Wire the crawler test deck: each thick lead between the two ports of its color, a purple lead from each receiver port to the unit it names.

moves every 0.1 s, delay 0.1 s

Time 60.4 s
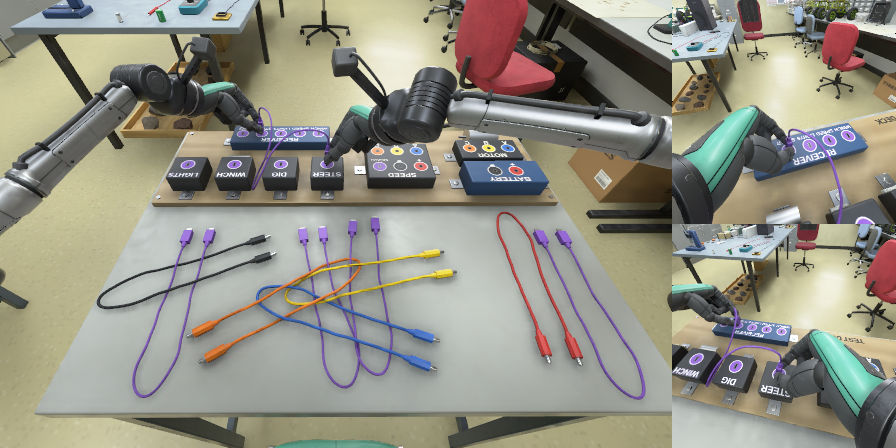C551 R491585361442582503510504599000t516538624i515560627m507545563r490543556l478541551e591538291 L454590390558581508508505400000t518461623i515439625m507455562r490457556l478459551e401563282 E500540

hold
hold
hold
hold
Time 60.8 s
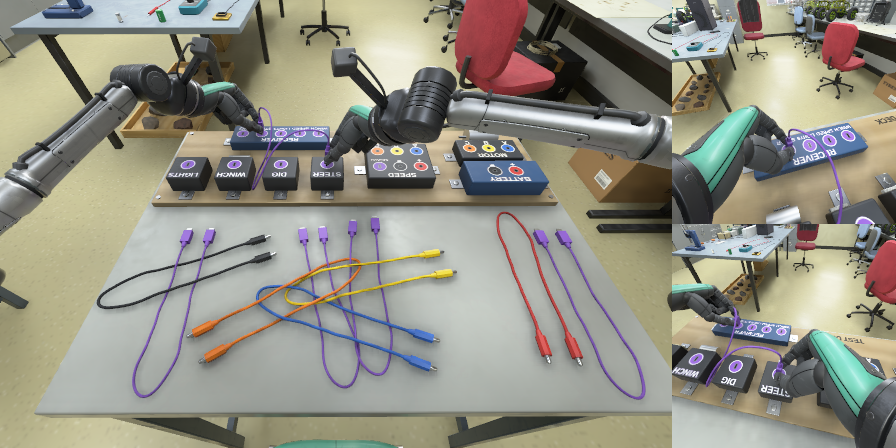C551 R491585361442582503510504599000t516538624i515560627m507545563r490543556l478541551e591538291 L454590390558581508508505400000t518461623i515439625m507455562r490457556l478459551e401563282 E500540

Rt498525489i506468485
hold
Rt498523490i506469486
R499503501t498521491i505472487
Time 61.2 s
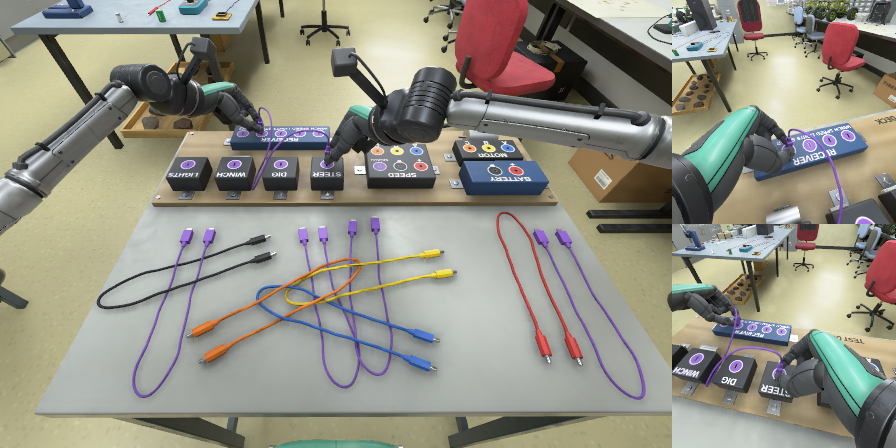C551 R491585361442582503510504599000t515538623i516560627m507545563r490543556l478541551e591538291 L454590390558581508508505400000t518461623i515439625m507455562r490457556l478459551e401563282 E500540

R499499501t498519492i504473488
R499499501499499498500t499519493i504474490
R500500502499498498500t504519493i503478491
Rt509512497i499488495
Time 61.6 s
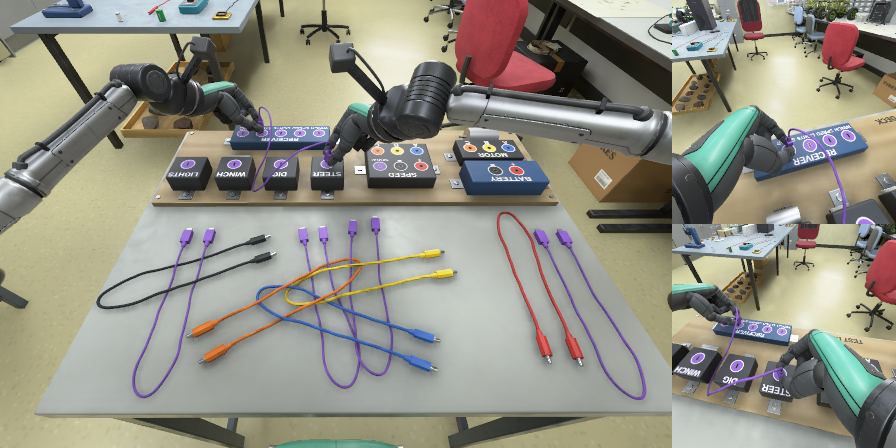C551 R491584360444583502509504600000t505537623i520555626m507545563r490543556l478541551e590538291 L454590390558581508508504400000t518461623i515439625m507455562r490457556l478459551e401563282 E500540

R500503502t512508499i498494498
R500505501t512511498i501491497
R500506501t508511497i501492497
R499507501t505513496i502488496
